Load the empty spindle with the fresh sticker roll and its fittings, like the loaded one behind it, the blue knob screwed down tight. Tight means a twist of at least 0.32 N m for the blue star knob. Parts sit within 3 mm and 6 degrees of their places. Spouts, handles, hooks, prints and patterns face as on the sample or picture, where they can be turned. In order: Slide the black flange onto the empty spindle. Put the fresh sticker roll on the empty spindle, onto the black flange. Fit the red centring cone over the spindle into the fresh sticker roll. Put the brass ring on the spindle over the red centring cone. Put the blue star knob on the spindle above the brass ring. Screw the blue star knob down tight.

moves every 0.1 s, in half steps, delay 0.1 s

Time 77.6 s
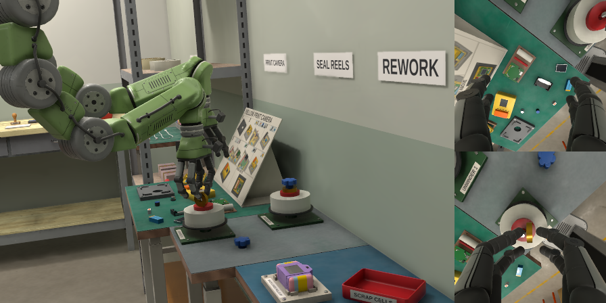C511 R474590611500600500446500416017t518483646i518516646m482524646r482483646e418542559 L477578664500600499432500427126t518574647i518426647m482426647r482574647e404528643

Rt500500501i500501501m500496501r500500501
Rt500505500i500495500m500496500r500505500
Ri500495500m500495500r500506500
Rt500506500i500495500m500495500r500506500
Rt500505500i500495500m500495500r500506500
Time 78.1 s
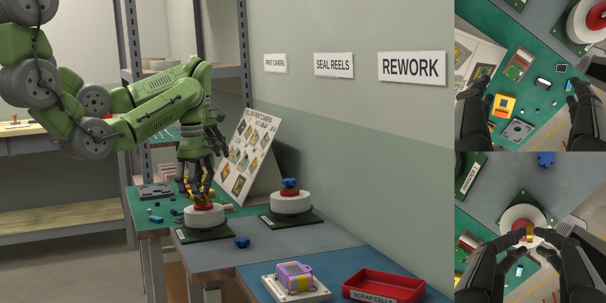C511 R474590611500600500446500416008t518488647i518512647m482516647r482488647e418542559 L477578664500600499432500427126t518574647i518426647m482426647r482574647e404528643

Rt500501500i500498500m500495500r500506500
Ri500500499m500495500r500506500
Ri500500499m500495500
Rm500495500
Rm500494500
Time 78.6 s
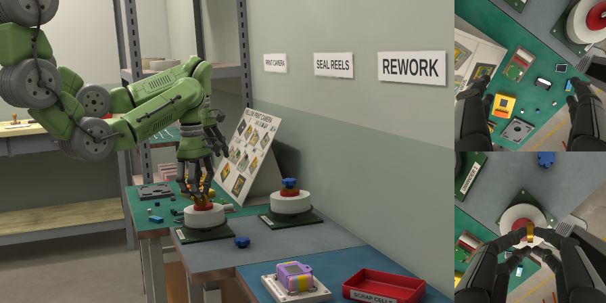C511 R474590611500600500446500416008t518488647i518513647m482510647r482495647e418542559 L477578664500600499432500427126t518574647i518426647m482426647r482574647e404528643

Rt500503499i500498499m500497499r500504498
Rt500507497i500492497m500492496r500510495
Rt500510495i500486494m500487493r500515492
Rt500510495i500484493m500485492r500516491
R497498499m500486493r500516492
Rt500509496
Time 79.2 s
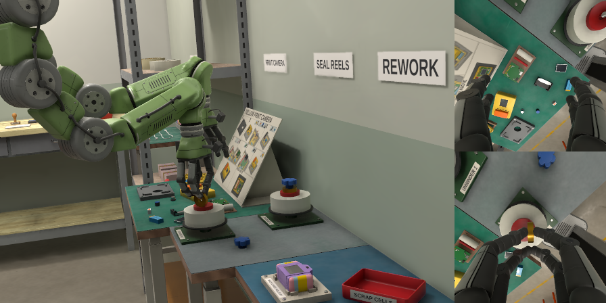C511 R474590611500600500446500416005t518491646i518511646m482507646r482496646e418542559 L477578664500600499432500427126t518574647i518426647m482426647r482574647e404528643

hold
hold
R497478499
R501456497
R512440493
R527442486499496498500
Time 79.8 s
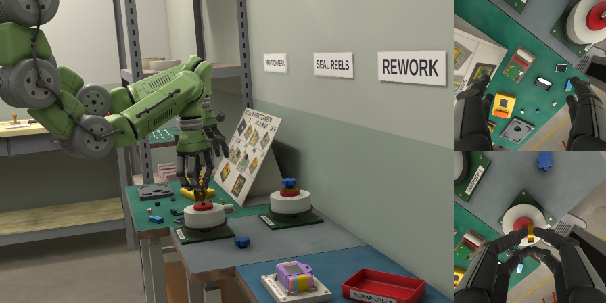C511 R474584611500600500446500416005t518491646i518511646m482507646r482496646e418541559 L477578664500600499432500427126t518574647i518426647m482426647r482574647e404528643

R547460476495480493500
R563486470490460485500
R570504465486446480500
R572510465483440477500
R572512465478438476500
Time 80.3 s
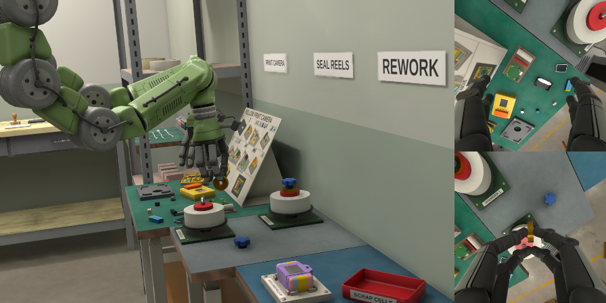C511 R491579603514599494478497403005t518491646i518511646m482507646r482496646e423537561 L477578664500600499432500427126t518574647i518426647m482426647r482574647e404528643

R572512465476438477500
R570512465473440478500
R570514465471440479500
R570514465467442480500
R572514465465442481500
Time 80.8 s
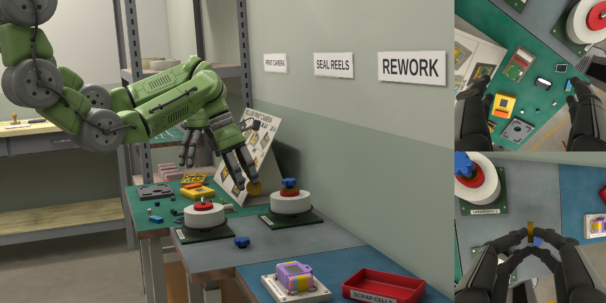C511 R508583595534593485523476406005t518491646i518511646m482507646r482496646e425538560 L477578664500600499432500427126t518574647i518426647m482426647r482574647e404528643

R572512465462444484500
R570514465460446485500
R567522467458448484500
R561538469455448487500
R544556479453450488500
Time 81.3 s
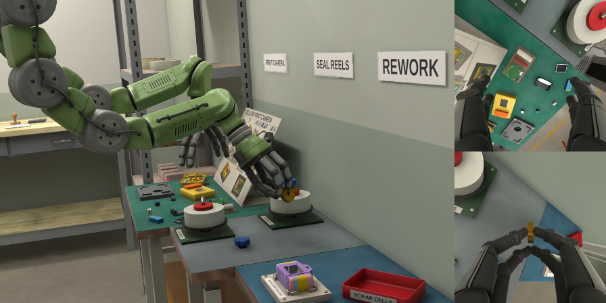C511 R529588585556578474558440445005t518491646i518511646m482507646r482497646e428539560 L477578664500600499432500427126t518574647i518426647m482426647r482574647e404528643

R524572489455456489500
R507588495471472492500
R500588500490488495500
R496574501
R494552502
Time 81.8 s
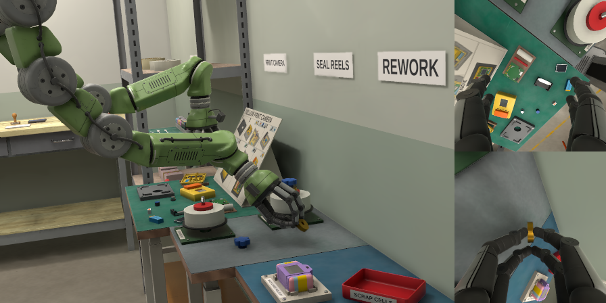C511 R533607583566570471564428472005t518491646i518511646m482507646r482497646e429541561 L477578664500600499432500427126t518574647i518426647m482426647r482574647e404528643

R494526502
hold
R498498501
R497498499
R496496500500502500500
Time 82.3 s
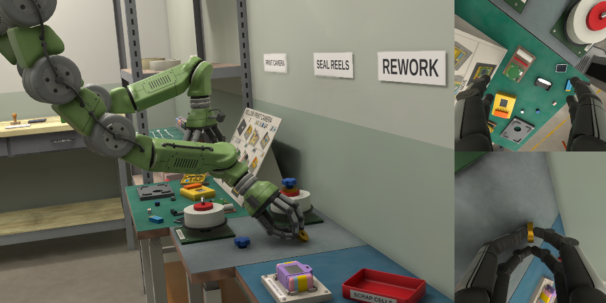C511 R533612583566569471564428472005t518491646i518511646m482507646r482497646e430541562 L477578664500600499432500427126t518574647i518426647m482426647r482574647e404528643

R489490500501510502500
R483486500501520502500
R474486499503528501500
R466492500501532502500
R461496499500532500500
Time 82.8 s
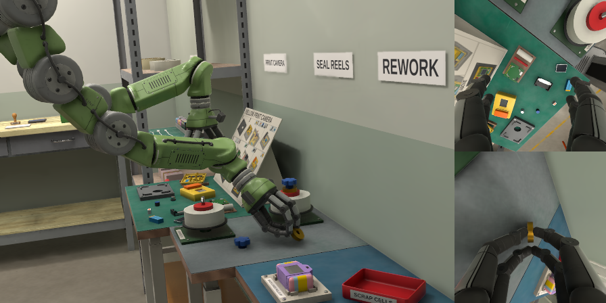C511 R529610583560571463560429462005t518491646i518511646m482507646r482497646e431540564 L477578664500600499432500427126t518574647i518426647m482426647r482574647e404528643

R463500499497530499500
R470506500497528499500
R478510500499524498500
R489506500499514498500
R493502498500506500500
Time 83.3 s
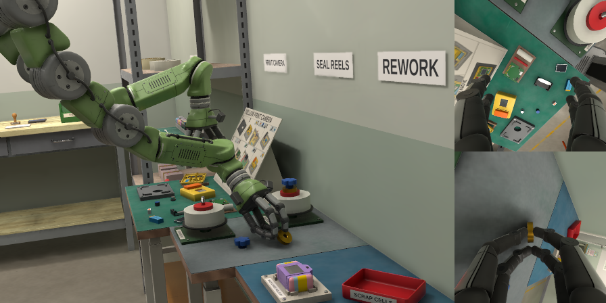C511 R522612582550570449548428450005t518491646i518511646m482507646r482497646e434537570 L477578664500600499432500427126t518574647i518426647m482426647r482574647e404528643

hold
hold
R497498499t500506497i500488495m500490495r500512494
R498498501t500502499i500496498m500496498r500504498
R497498503t500499500i500501500m500501500r500499500
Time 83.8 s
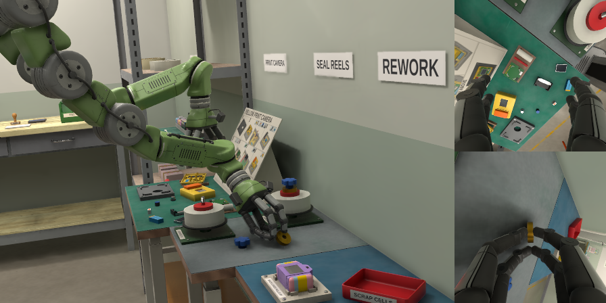C511 R522612582549570448548428449005t518490646i518511646m482508646r482496646e435537570 L477578664500600499432500427126t518574647i518426647m482426647r482574647e404528643

R495498504i500502500
R493498503t500499500i500502500m500501500r500498500
R493498503t500498500i500502500m500502500r500498500
R491496505t500494500i500505500m500507500r500493500
R490496508t500493500i500506500m500509500r500487500
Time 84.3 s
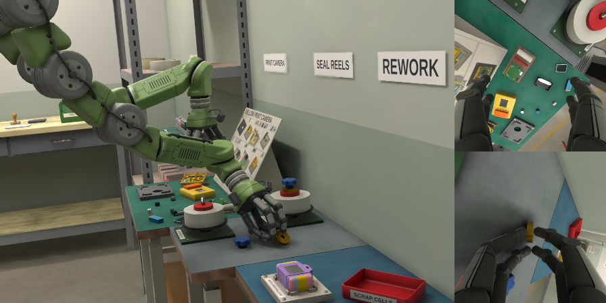C511 R521612584549570448548428449013t518485647i518515646m482512647r482492647e435537571 L477578664500600499432500427126t518574647i518426647m482426647r482574647e404528643

R486498509i500504500r500489500
R487498511t500497500
R487498511t500499500
R487496511501500502500t500501500
R491490503512504508500t500501500
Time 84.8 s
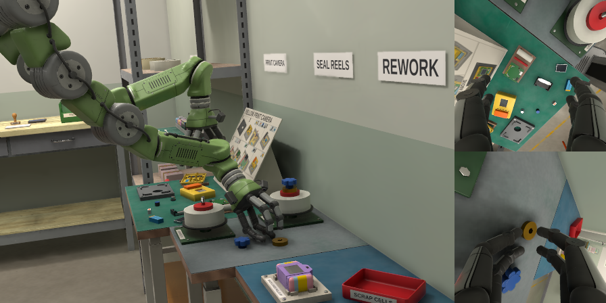C511 R518612586549570448548428449023t518480647i518519646m482519647r482482647e434537572 L477578664500600499432500427126t518574647i518426647m482426647r482574647e404528643

R497480499525506516500
R504474494531508520500
R510476492532508522500
R515484490530508523500
R520490490530508523500
